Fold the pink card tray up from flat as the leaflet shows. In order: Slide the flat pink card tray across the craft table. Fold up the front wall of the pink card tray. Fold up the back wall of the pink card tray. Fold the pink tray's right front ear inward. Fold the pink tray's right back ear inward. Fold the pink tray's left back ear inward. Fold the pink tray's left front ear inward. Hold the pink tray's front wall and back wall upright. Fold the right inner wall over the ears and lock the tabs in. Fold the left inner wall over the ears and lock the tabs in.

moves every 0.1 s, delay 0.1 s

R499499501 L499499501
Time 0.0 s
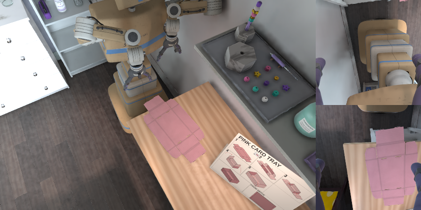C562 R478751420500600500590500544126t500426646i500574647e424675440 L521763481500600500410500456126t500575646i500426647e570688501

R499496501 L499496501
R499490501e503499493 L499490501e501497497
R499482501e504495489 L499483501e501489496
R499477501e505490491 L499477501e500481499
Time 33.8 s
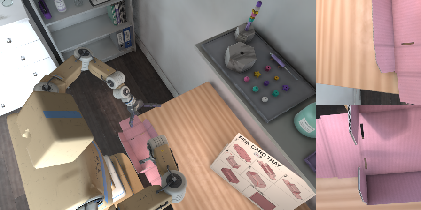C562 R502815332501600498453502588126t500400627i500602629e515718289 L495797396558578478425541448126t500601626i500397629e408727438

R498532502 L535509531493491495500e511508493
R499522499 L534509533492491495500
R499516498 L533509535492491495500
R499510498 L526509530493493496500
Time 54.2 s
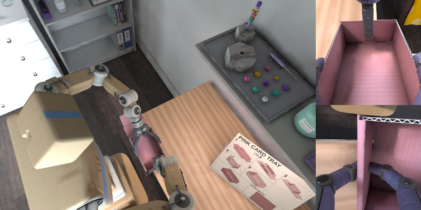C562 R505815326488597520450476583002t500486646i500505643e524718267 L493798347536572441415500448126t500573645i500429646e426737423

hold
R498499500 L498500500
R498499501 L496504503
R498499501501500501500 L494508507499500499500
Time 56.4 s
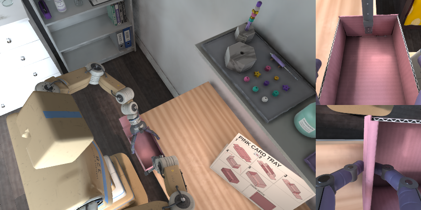C562 R503815328486596523450474582003t500488645i500507644e524718267 L490801352537570439415500448126t500582642i500420643e420738427

Lt500499501
R499500500500500500500 L500498498t500491504i500506503
R499500500498500499500 L502496494t500486504i500512503
R498500501495500497500 L505494489499501499500t500489503
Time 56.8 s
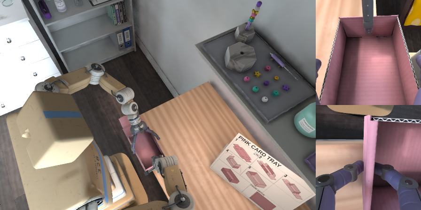C562 R503815328487597521450475583003t500488646i500507644e524718268 L490800350537570439414500448126t500573645i500425645e421738426

R497500502494500496500 L507495486498501499500i500511501
R497500502494500496500 L507498485498501499500i500513500
R498501502495500497500 L507500486498501499500t500498500i500513500
R498501501496500498500 L508500485498501498500t500491499i500513500
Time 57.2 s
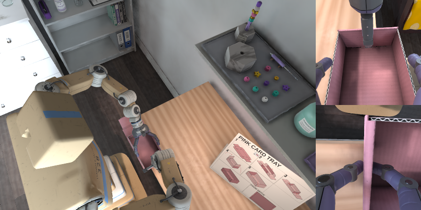C562 R503815329492599513449485584003t500488646i500507643e521717276 L494799344537567436414500450109t500567646i500442646e425740422

L508500485498500498500t500490499i500513500
L508501485498500499500t500491500i500506501
L507501485498500499500t500492500i500505500
L508502484498500498500t500492500
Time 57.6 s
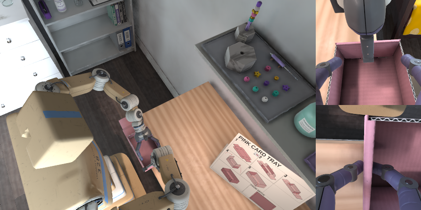C562 R503815329493599511449487585003t500488646i500507643e521717277 L497800338538564434413500450086t500555646i500452647e428743418

L508502485498500498500t500492500
Rt500518492 L508503485498500499500t500500501i500507500
L508502485498499499500t500492501i500518499
L507502486498499498500t500497500i500499500e507503490
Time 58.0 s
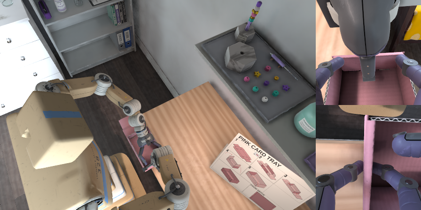C562 R503815329493599511449487585003t500487646i500507643e521717277 L501802331539561432413500450071t500548647i500461646e431745412

L503500492
Ri500468477 L501499498
hold
hold
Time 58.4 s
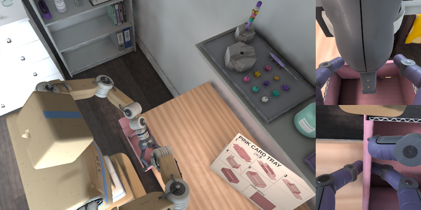C562 R503815329493599511449487585003t500487646i500506643e521717277 L503802329540560431414500450074t500546646i500455646e432745411

hold
hold
L498498500
L498498501
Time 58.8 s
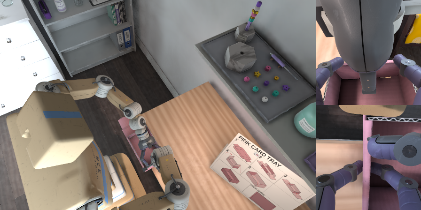C562 R503815329493599511449487585003t500487646i500506643e521717277 L502802329540560431414500450075t500546646i500455646e432745411

hold
hold
Ri500468476 L499499500
hold
